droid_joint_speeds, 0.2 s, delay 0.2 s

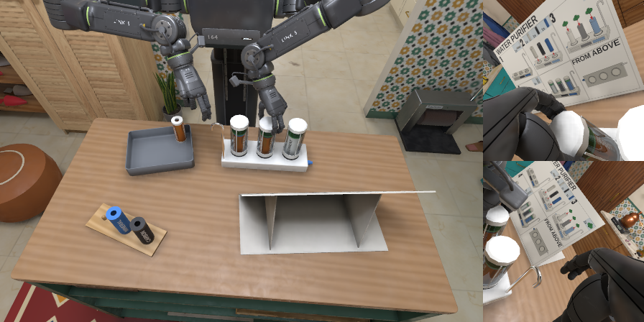R joints 104 46 -96 128 71 -63 54, 447 -61 248, 0 0 -100, 82 57 -1, 74, tips 13 -4 105, 20 82 106, 5 83 105, -8 33 56, -18 32 50. L joints 123 26 -131 132 71 -80 143, 425 138 171, 0 0 -100, -78 -63 0, 51, tips 13 -7 105, 20 -71 105, 5 -71 105, -8 -36 47, -18 -35 43. Torso joints 741. Base. Camera 1013 85 775, -59 -3 -80, -6 100 2

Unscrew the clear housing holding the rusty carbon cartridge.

[0.00, 0.00, 0.00, -0.01, 0.00, 0.00, 0.00, 0.08, 0.000, 0.000, 0.000, 0.000, 0.000, 0.000, 0.000, 0.000, 0.000, 0.000, 0.000, 0.000, 0.000, 0.000, 0.000, 0.16, 0.45, -0.28, 0.28, -0.85, 0.66, -1.08, 0.26, 0.001, 0.021, 0.000, 0.003, -0.019, 0.000, -0.001, -0.018, 0.000, 0.000, 0.000, 0.000, 0.000, 0.000, 0.000, 0.000, 0.000, 0.000, 0.00]
